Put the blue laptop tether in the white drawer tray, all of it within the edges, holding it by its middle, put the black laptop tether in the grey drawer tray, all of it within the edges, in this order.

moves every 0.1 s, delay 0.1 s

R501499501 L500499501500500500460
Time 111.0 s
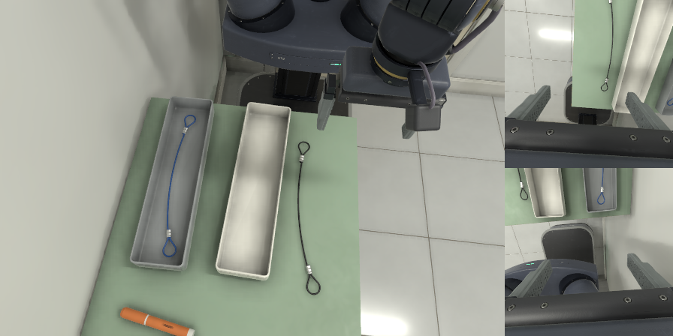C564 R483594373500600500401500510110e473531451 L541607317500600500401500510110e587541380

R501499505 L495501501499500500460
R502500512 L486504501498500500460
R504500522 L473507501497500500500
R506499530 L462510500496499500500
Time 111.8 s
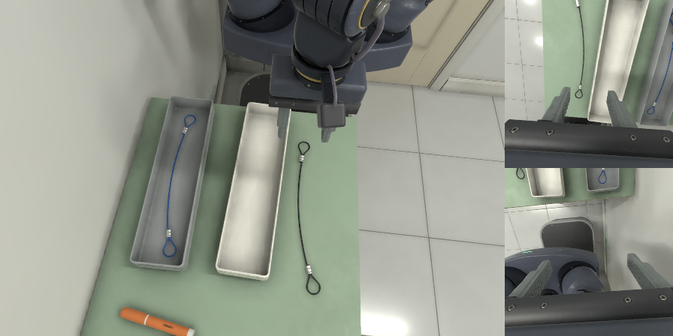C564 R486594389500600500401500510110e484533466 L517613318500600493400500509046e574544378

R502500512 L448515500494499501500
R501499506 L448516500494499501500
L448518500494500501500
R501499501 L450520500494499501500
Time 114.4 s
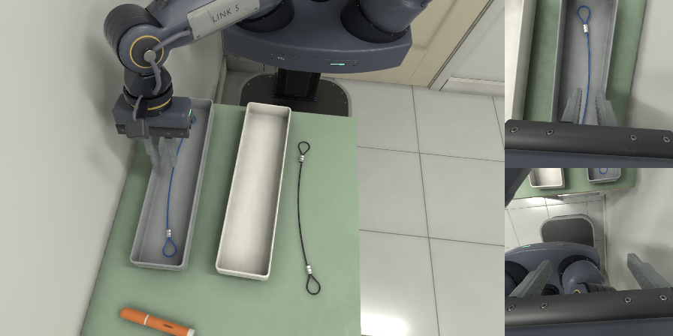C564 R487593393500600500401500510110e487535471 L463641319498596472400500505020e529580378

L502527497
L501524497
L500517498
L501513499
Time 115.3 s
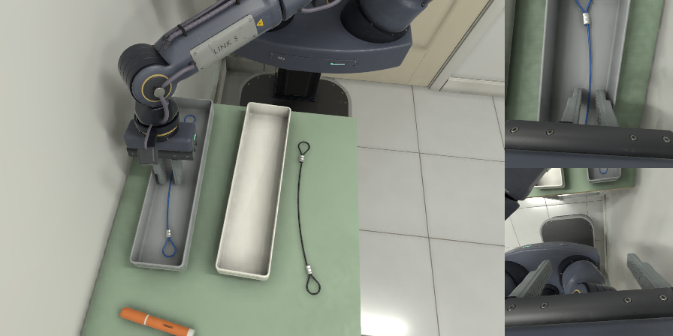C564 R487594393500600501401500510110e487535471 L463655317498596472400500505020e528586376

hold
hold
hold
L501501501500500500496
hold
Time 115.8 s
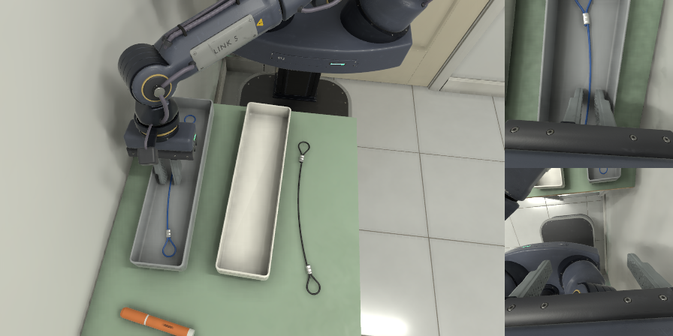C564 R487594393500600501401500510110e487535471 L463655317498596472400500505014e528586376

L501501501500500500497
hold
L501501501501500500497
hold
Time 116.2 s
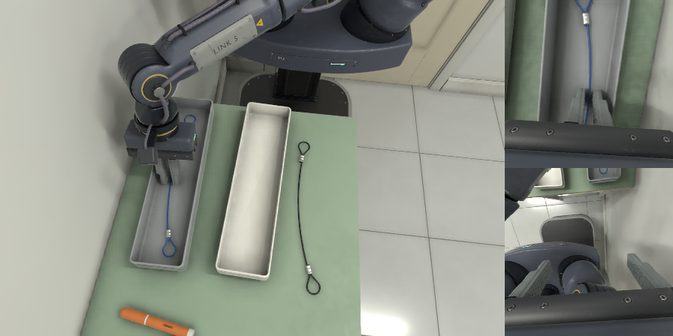C564 R487593393500600501401500510110e487535471 L462655317498596472400500505007e528586376

L502501501500500500497
hold
L502499501
L504493501
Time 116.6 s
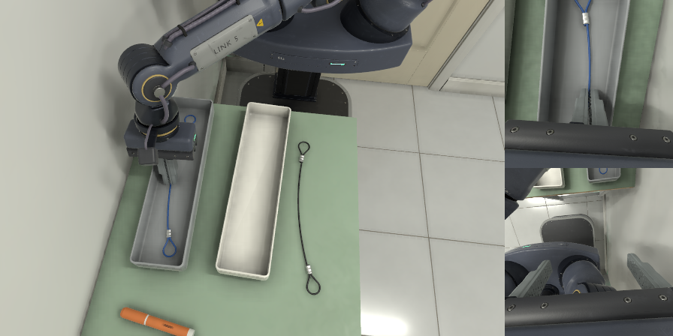C564 R487594393500600501401500510110e487535471 L463655317498596472400500505002e528586376

L507483501
L510470501
L512461502
L514453502500501500500
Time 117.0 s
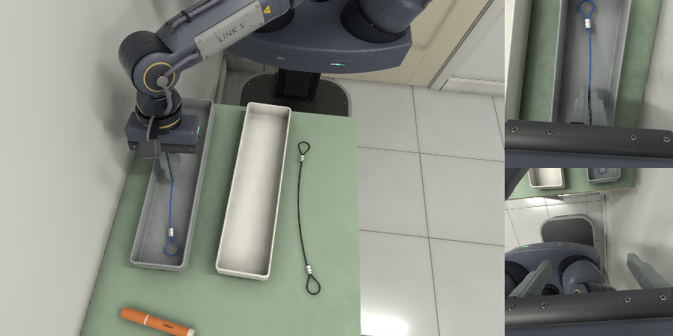C564 R487593393500600501401500510110e487535471 L465647317498596472400500505002e530581376

L518450502500502500500
L527456502500503500500
L536465500500503500500
L546479498500503500500
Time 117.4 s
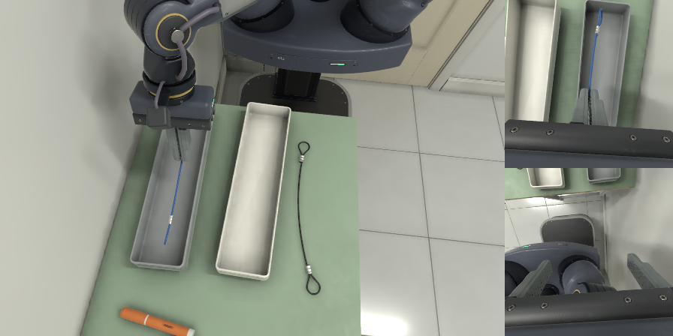C564 R487593393500600501401500510110e487535471 L474629317497596472400500509002e538567378

L551494497500503500500
L551504497500503500500
L544509498501503500500
L531510499
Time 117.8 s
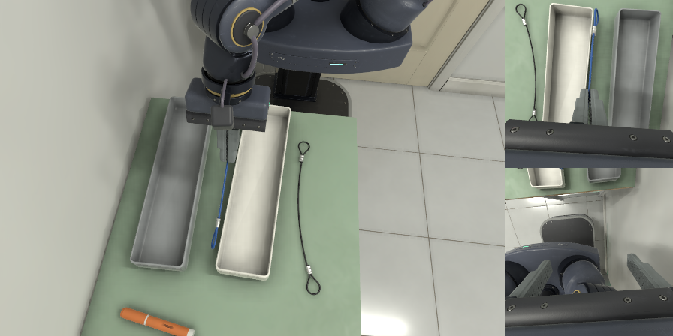C564 R487593393500600501401500510110e487535471 L494627314496596472401499513002e554553379

L520509499500501499500e514495497
L510505500
hold
hold
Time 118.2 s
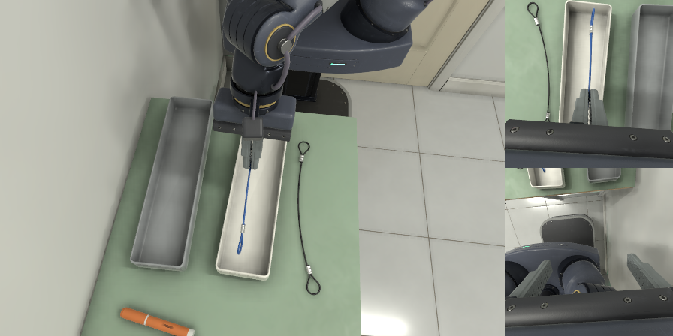C564 R487593393500600501401500510110e487535471 L501630314496596473401500515002e560550377

hold
hold
hold
L501498502
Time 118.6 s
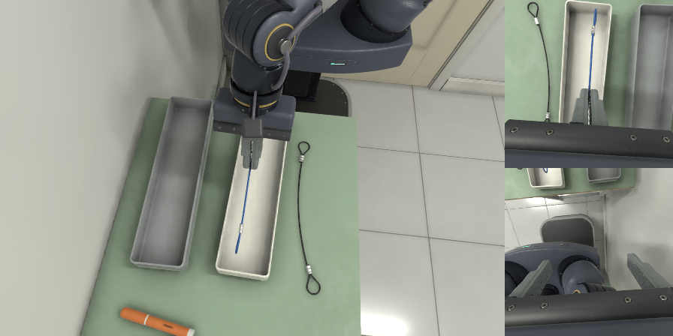C564 R487593393500600501401500510110e487535471 L501630314496596473401500514002e560550377

hold
hold
hold
L501501501
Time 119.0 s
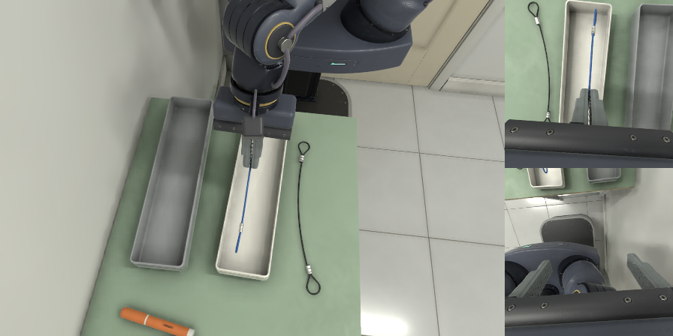C564 R487593393500600501401500510110e487535471 L501630314496596473401500514002e560549378

L501508501
L501517500
L501526500
L501532500
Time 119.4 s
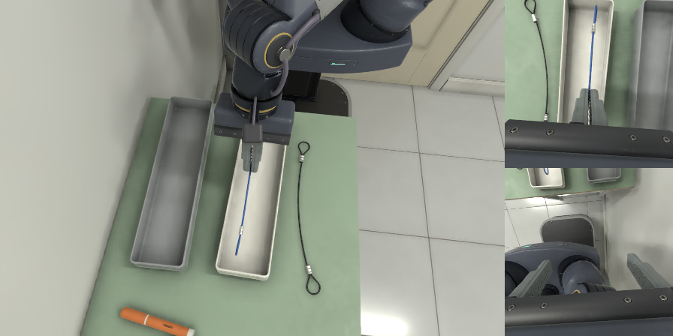C564 R487593393500600501401500510110e487535471 L501635314496596473401500514002e560550377

L501530501
L501523500
L502518501
L504515500
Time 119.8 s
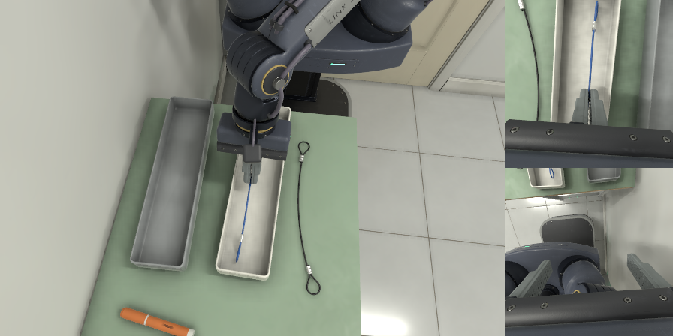C564 R487593393500600500401500510110e487535471 L501646313496596473401500514002e557554375

L507512500
L510511500
L510510500
L510508500
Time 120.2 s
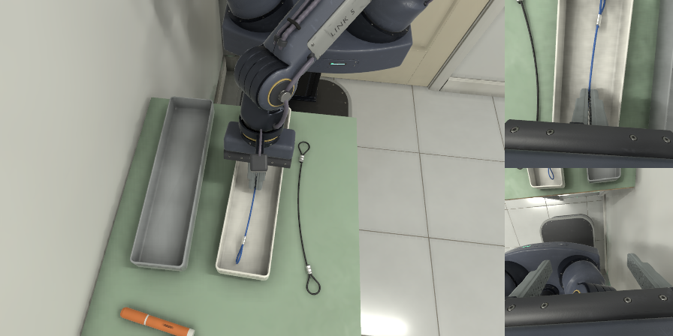C564 R487593393500600501401500510110e487535471 L504652313496596473401500514002e557555373

L507505500
hold
hold
hold
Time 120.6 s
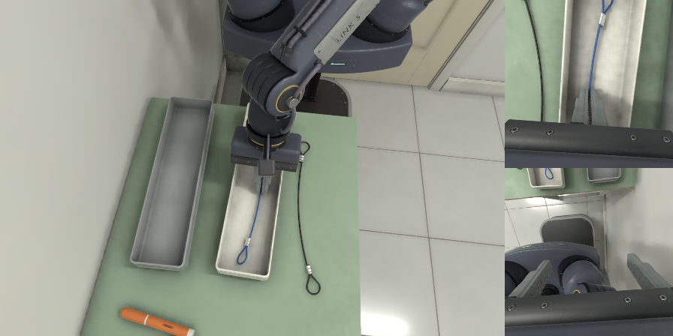C564 R487593393500600501401500510110e487535471 L506654313496596473401500514002e558555372

hold
L500499501500500500524
hold
hold
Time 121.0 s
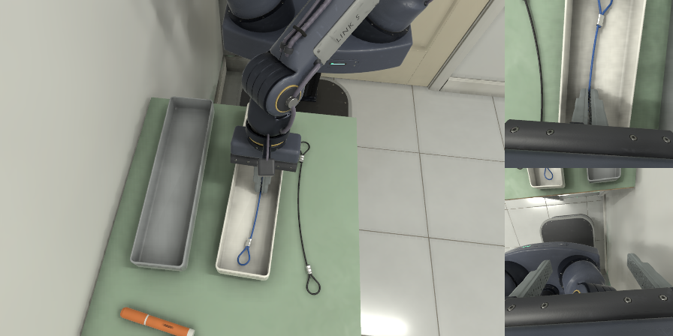C564 R487593393500600501401500510110e487535471 L506654313496596473401500514002e558555372

hold
hold
hold
hold
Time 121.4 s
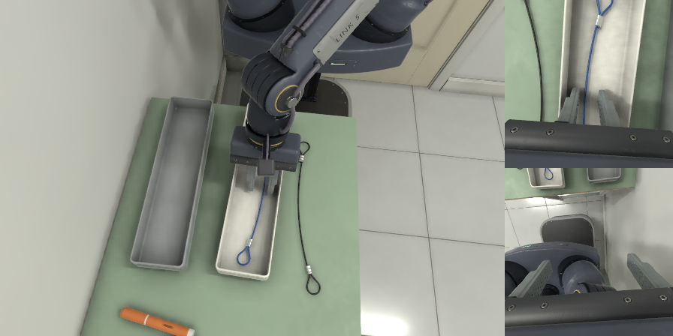C564 R487593393500600501401500510110e487535471 L506654313496596473401500514026e558555372

hold
hold
L501490501
L501479501
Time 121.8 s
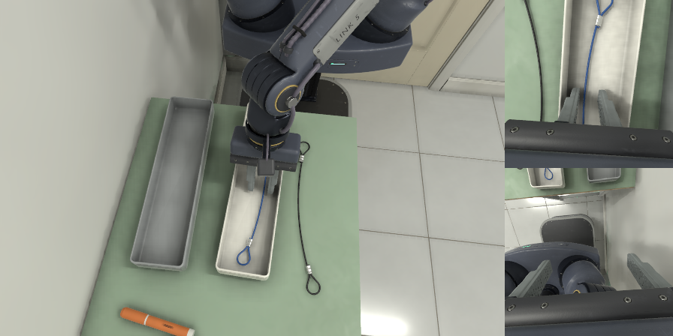C564 R487593393500600501401500510110e487535471 L506654313496596473401500514026e558555372

L501465501500499501500
L504457499500497501500
L516458494500495500500
L529467489500494500500
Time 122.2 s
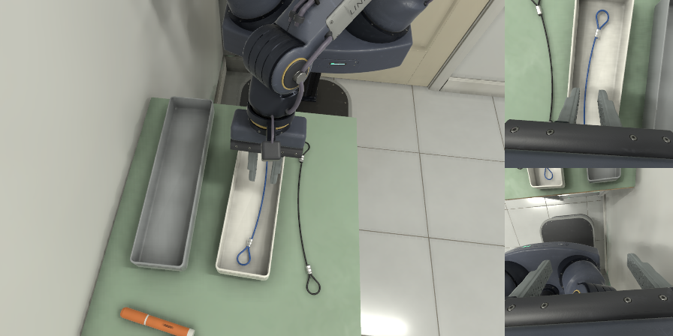C564 R487593393500600501401500510110e487535471 L507639312496596473401499512026e561551375

L537487485500495500500
L537504485500495500500
L529514489500495500500
L518513494500496500500
